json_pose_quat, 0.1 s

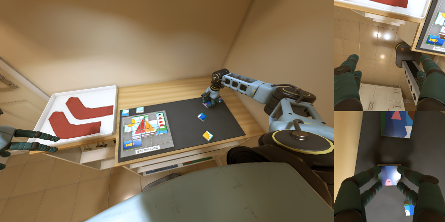R 477 -479 31, 0 -1 -100, -99 -17 0, 29, tips 19 -23 130, 19 23 130, -19 23 130, -19 -23 130. L 362 331 282, 0 0 -100, 0 -100 0, 112, tips 19 66 131, 19 -66 131, -19 -66 131, -19 66 131. Base. Camera 119 -26 631, 54 -21 -82, -37 -93 0
{"right": {"position": [0.477, -0.479, 0.031], "rotation": [0.002, 0.764, -0.645, 0.003], "gripper": 0.029, "thumb": [0.019, -0.023, 0.130], "index": [0.019, 0.023, 0.130], "middle": [-0.019, 0.023, 0.130], "ring": [-0.019, -0.023, 0.130]}, "left": {"position": [0.362, 0.331, 0.282], "rotation": [0.000, -1.000, 0.000, 0.001], "gripper": 0.112, "thumb": [0.019, 0.066, 0.131], "index": [0.019, -0.066, 0.131], "middle": [-0.019, -0.066, 0.131], "ring": [-0.019, 0.066, 0.131]}, "base": [0.000, 0.000, 0.000]}

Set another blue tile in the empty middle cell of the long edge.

{"right": {"position": [0.476, -0.477, 0.042], "rotation": [0.002, 0.765, -0.645, 0.003], "gripper": 0.014, "thumb": [0.019, -0.017, 0.128], "index": [0.019, 0.013, 0.127], "middle": [-0.019, 0.013, 0.127], "ring": [-0.019, -0.013, 0.127]}, "left": {"position": [0.363, 0.330, 0.282]}}
